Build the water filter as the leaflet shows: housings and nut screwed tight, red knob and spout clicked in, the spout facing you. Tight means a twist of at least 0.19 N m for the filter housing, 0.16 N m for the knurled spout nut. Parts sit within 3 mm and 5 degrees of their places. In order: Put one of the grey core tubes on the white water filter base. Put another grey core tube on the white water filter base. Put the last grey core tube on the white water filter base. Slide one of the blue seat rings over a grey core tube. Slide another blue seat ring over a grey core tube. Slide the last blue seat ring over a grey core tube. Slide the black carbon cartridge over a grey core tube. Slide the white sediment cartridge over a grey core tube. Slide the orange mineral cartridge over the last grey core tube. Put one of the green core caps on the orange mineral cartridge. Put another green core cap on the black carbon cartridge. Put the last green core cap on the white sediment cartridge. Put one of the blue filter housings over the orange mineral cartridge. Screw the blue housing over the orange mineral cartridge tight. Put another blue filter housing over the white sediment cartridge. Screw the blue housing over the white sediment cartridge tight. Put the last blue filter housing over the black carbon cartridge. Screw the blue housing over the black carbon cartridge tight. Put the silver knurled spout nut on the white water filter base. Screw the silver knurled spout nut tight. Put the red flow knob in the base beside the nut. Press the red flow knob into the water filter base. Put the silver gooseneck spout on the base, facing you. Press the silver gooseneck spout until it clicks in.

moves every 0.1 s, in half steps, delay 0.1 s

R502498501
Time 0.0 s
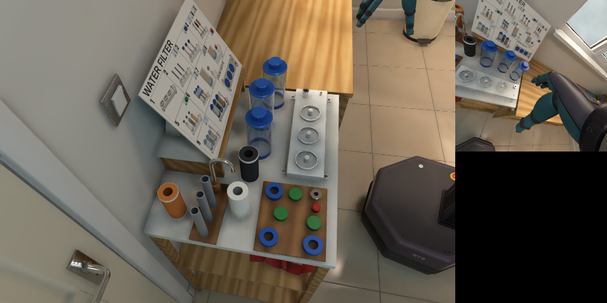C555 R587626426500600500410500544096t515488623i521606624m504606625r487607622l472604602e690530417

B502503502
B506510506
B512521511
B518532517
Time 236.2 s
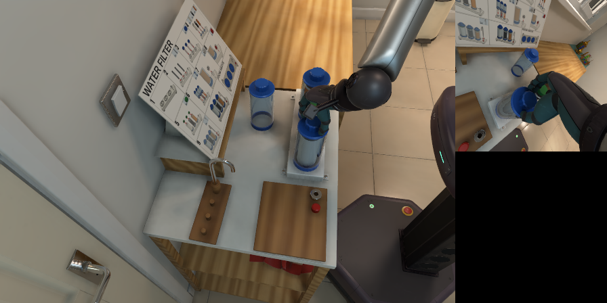C555 R542661382501600500451500587055t515512625i523582626m507581625r490540566l479540559e596559417

R503500501499374503500
R503498501499378503500t500505500i500495500m500495500e633520557
R503498501499390503500
R503496501499408503500i500495500m500495500e585510520
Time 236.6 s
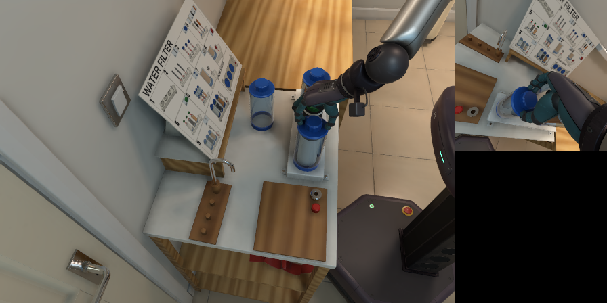C555 R542661382501600500405501532050t515514625i523579626m507579625r490540566l479540559e617560427

R501498502499432503500t500504500i500494500m500495500
R498498501499456503500t500504500i500494500m500495500
R498498501498478501500t500504500i500494500m500495500
Rt500504500i500499500m500501500
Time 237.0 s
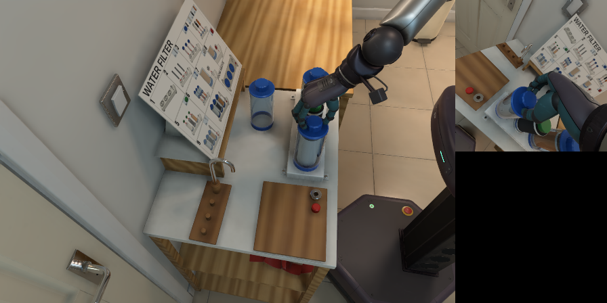C555 R542661382500600501400500493040t515519625i523573626m506573625r490540566l479540559e629560429

Rt500502499i500497499m500499499
Rt501512497i500493498m500494498r500500499l500500499
Rt501521495i499488497m499489497r500500497l500500497
R502498499500504500500t501518496i499490498m500491498
R502498499500516500500i499490498r500500497
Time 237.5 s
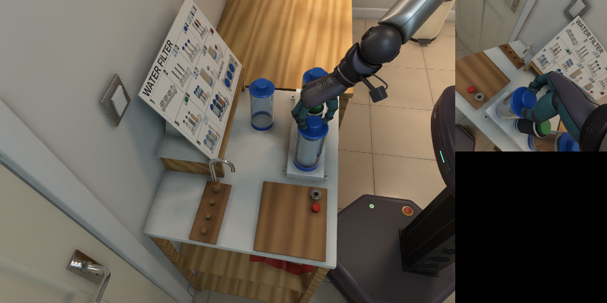C555 R542661382500600500400500491036t516521624i524572625m506572625r490540565l479540558e629560429

R502500499500534500500m500492498r500500497l501501498e482506504
R502500499500560500500l501501498
R502500499500584500500r500500497l500501498e431500489
R502500499502606499500t502518496i498490498r499500497l500500498
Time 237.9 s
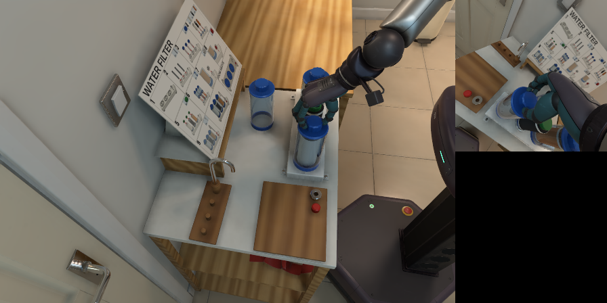C555 R542661382500600500400500508036t515521624i524571625m507572625r491540561l479540555e627560429

R502500499502618499500t502521495i498489497m499490497l500500498e376488457
R502498499503624501500t503523494i498487497m499489496r500501498l500500498
R502498499503626501500t503525493m499488496r500501498l500501498e370502444
R503498501502626499500
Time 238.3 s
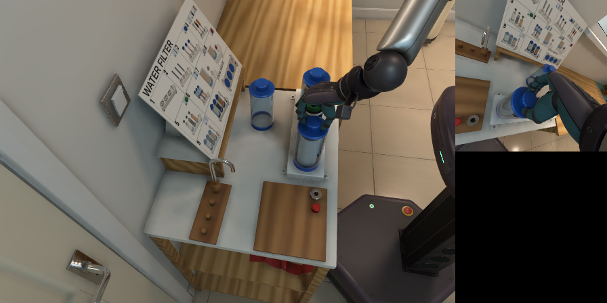C555 R541662382500600499425501567035t514521624i524571625m506572625r490540558l479541553e608559423

R503498501500626500500r500501499l500501499
R504498501500624500500i498487497e412526462
R504500501500624500500
R504500499499624498500t503520495i499489497m500491497r499501499
